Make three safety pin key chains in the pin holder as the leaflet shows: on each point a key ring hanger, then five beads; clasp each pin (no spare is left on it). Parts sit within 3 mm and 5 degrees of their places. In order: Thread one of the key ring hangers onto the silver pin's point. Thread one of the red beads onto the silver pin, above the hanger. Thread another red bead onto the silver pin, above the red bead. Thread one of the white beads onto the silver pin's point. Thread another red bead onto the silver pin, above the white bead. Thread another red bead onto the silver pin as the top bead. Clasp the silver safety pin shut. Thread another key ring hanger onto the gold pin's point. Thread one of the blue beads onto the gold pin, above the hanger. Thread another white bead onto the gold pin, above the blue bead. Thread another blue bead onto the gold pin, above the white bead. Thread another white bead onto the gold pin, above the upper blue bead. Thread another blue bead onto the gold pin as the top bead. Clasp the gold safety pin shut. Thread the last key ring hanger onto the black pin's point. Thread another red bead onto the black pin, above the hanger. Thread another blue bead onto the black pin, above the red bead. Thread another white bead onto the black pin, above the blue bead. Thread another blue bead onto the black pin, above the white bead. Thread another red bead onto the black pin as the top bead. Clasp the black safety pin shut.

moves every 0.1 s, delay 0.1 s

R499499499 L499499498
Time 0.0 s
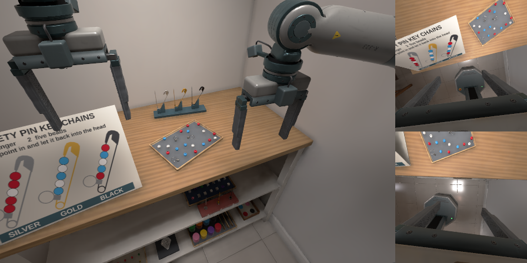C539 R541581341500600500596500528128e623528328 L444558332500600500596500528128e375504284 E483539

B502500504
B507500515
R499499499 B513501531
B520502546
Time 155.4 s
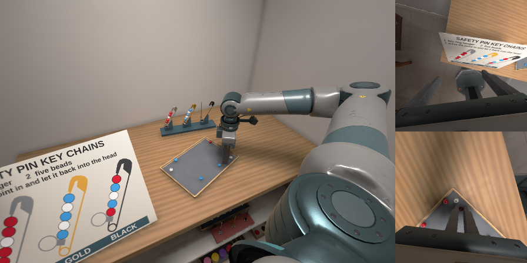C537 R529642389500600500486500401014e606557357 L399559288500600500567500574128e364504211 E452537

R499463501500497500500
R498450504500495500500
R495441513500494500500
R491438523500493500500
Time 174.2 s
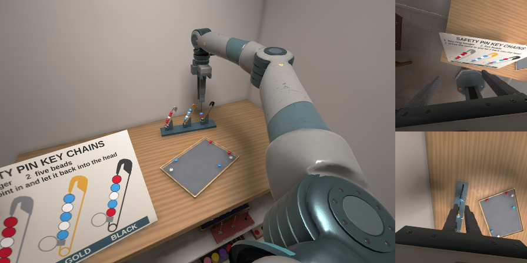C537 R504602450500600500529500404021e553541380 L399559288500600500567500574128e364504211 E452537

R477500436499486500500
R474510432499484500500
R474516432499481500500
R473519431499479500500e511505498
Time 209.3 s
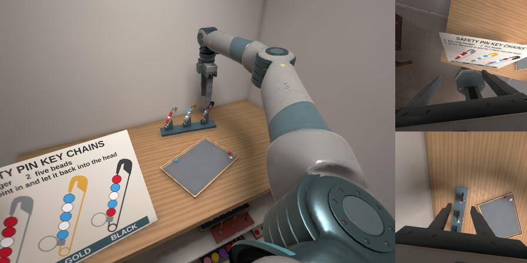C537 R510600454500600500528500404060e553542380 L399559288500600500567500574128e364505211 E452537

R500458498
R500469498
R501480498
R500489498
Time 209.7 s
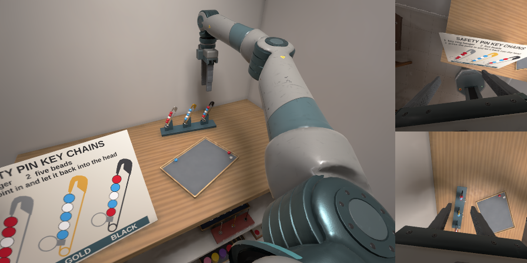C537 R510588454500600500528500404060e550535379 L399559288500600500567500574128e364505211 E452537

R500494498
hold
hold
hold
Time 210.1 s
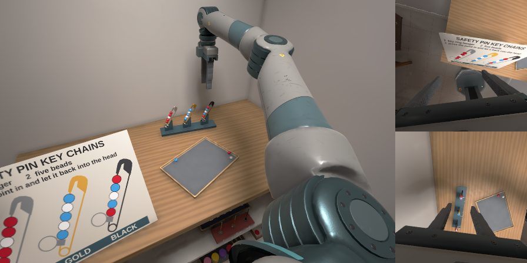C537 R510586454500600500528500404060e549534379 L399559288500600500567500574128e364505211 E452537

hold
hold
hold
hold
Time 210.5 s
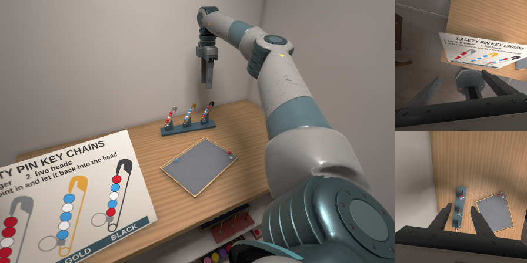C537 R510586454500600500528500404060e549534379 L399559288500600500567500574128e364505211 E452537

hold
hold
hold
hold
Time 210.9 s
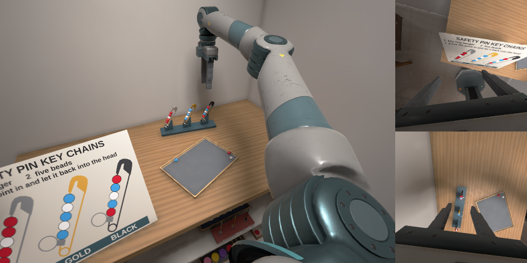C537 R510586454500600500528500404060e549534379 L399559288500600500567500574128e364505211 E452537

done
